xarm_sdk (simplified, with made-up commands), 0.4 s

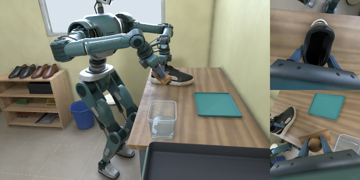R 518 -253 200, 25 49 -83, 78 -62 -13, 37. L 410 87 74, 0 1 -100, -17 99 1, 70. Base. Camera 853 -1054 517, -46 78 -42, 87 48 -7
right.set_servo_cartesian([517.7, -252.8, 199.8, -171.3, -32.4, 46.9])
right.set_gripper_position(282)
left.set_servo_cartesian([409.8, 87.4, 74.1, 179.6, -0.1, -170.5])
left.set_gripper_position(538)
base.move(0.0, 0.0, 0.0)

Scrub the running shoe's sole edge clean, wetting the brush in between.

right.set_servo_cartesian([550.7, -322.1, 191.9, -174.4, -24.8, 32.6])
right.set_gripper_position(0)
left.set_servo_cartesian([409.9, 87.6, 73.9, 179.4, -0.2, -170.5])
left.set_gripper_position(469)
base.move(-0.1, 0.0, 0.0)
